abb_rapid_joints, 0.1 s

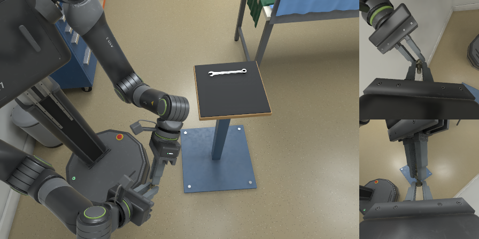R joints 34 -9 80 40 -102 100, 548 31 157, -7 70 -71, 97 20 11, 16. L joints 23 0 101 -137 97 -101, 540 58 177, 22 -69 -69, -77 31 -56, 16. Torso joints 819. Camera 751 -19 824, -38 35 -86, 74 67 -5
T_ROB_R: MoveAbsJ [33.8,-8.5,79.7,40.2,-102.2,100.4], vmax, fine, tool0;
T_ROB_R: g_MoveTo 15.7;
T_ROB_L: MoveAbsJ [22.9,0.4,101.1,-136.5,97.5,-101.0], vmax, fine, tool0;
T_ROB_L: g_MoveTo 16.0;
Set_torso [819.4];

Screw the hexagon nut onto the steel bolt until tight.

T_ROB_R: MoveAbsJ [33.8,-8.5,79.8,40.3,-102.2,100.3], vmax, fine, tool0;
T_ROB_R: g_MoveTo 0.3;
T_ROB_L: MoveAbsJ [22.8,0.4,101.3,-136.4,97.4,-129.2], vmax, fine, tool0;
T_ROB_L: g_MoveTo 0.0;
